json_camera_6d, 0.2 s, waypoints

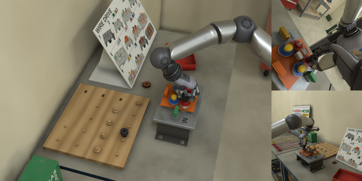R 174 19 1301, -1 72 70, 100 5 -4, 24, tips 13 21 105, 20 58 106, 5 57 105, -8 34 56. Base. Camera 1075, 1 -71 -70
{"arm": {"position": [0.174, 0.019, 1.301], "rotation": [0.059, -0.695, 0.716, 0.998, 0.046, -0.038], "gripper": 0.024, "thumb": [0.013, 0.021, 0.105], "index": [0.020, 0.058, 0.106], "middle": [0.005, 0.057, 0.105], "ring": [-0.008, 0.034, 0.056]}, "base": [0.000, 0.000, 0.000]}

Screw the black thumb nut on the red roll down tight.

{"arm": {"position": [0.174, 0.018, 1.301], "rotation": [0.036, -0.694, 0.719, 0.999, 0.029, -0.022], "gripper": 0.008, "thumb": [0.013, 0.032, 0.102], "index": [0.019, 0.054, 0.104], "middle": [0.005, 0.054, 0.104], "ring": [-0.008, 0.034, 0.054]}, "base": [0.000, 0.000, 0.000]}
